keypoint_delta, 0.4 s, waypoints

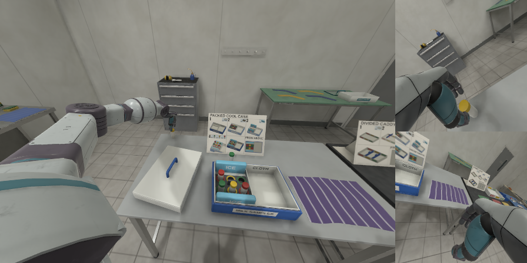R 568 466 -60, 0 100 1, 63 -1 78, 60, tips 22 18 153, 30 98 155, 6 98 155. L -211 583 940, 0 100 0, -11 0 -99, 51, tips 21 -22 153, 30 -93 155, 6 -94 155. Base. Head 39 34. Camera 698, 0 56 83, 100 0 0

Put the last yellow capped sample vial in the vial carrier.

R500500500502500504497500497t500500500i500500500m500500500 L499522500500500504499500495t500500500i500501500m500500500 B500500500
